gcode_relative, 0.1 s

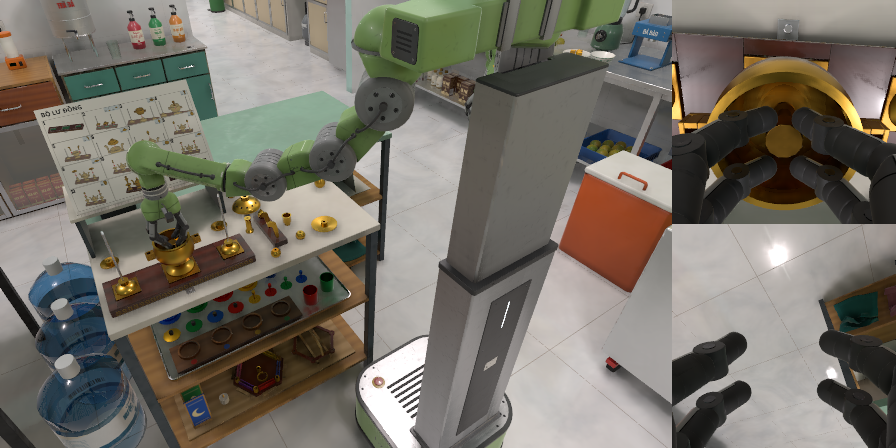R 390 -464 233, 22 -10 -97, 42 91 0, 45, tips 18 -31 147, 18 31 147, -18 30 147, -18 -31 147. L 459 622 135, 0 0 -100, -3 100 0, 8, tips 18 12 147, 18 -12 147, -18 -12 146, -18 12 147. Base. Camera -589 724 901, 68 -41 -61, -53 -85 -3

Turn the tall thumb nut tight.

T1 G91 G1 X0.0 Y0.0 Z0.0 A0.0 B0.0 C0.0 S45.8
T2 G91 G1 X0.1 Y-0.4 Z-0.3 A0.0 B0.0 C12.5 S9.1
